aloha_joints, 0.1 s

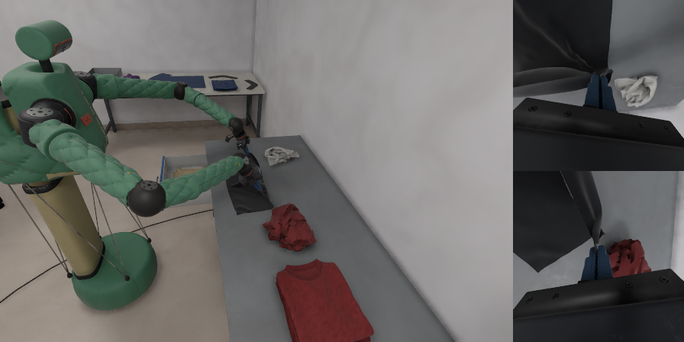R joints 77 46 -93 92 53 -58 154, 946 -271 950, 53 1 -85, 85 -11 52, 2. L joints 78 28 -91 83 62 -71 37, 947 72 953, 35 0 -94, 36 92 13, 2. Torso joints 783. Base. Camera 655 -1284 1814, 21 78 -58, 97 -22 5
[1.360, 0.487, -1.582, 1.451, 1.080, -1.242, 0.652, 0.02, 1.352, 0.797, -1.623, 1.598, 0.934, -1.007, 2.682, 0.02, 0.783, 0.000, 0.000, 0.000]

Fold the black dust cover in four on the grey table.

[1.324, 0.510, -1.572, 1.506, 1.072, -1.275, 0.779, 0.03, 1.309, 0.829, -1.610, 1.660, 0.881, -1.022, 2.788, 0.00, 0.783, 0.000, 0.000, 0.000]
